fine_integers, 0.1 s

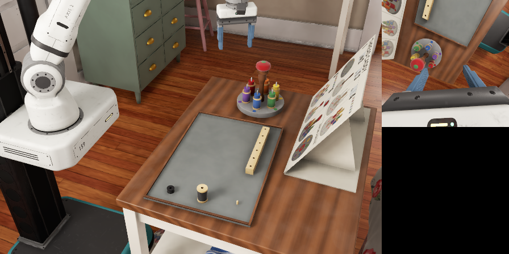R 521 337 1026, -1 0 -100, -88 -48 1, 79. Base. Camera 842 -811 1595, -31 74 -60, 93 36 -3
52054,33737,102594,26976,-16023,-72,7948,0,0,0

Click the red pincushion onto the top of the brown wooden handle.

done
